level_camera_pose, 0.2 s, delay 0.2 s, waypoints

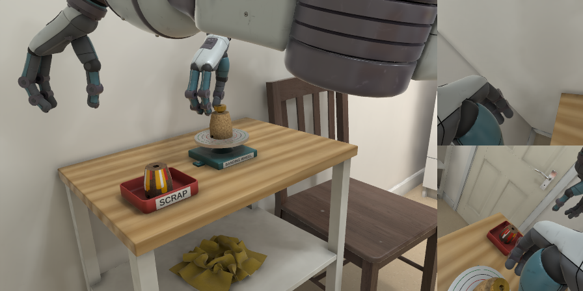R -26 204 874, -1 100 -1, -56 -1 -83, 39, tips 13 29 152, 30 88 154, 6 88 155. L -290 134 680, 0 100 0, 100 0 -8, 66, tips 22 -15 153, 30 -101 154, 6 -101 155. Camera 347, -2 34 94, 100 5 0
R493551469499600499444499417039t500500500i500500500m500500500 L427533420500600500600500492066t500500500i500500500m500500500

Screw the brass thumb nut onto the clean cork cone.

R496551468499600499445499416044t511495501i500499500 L428533420500600500600500492064
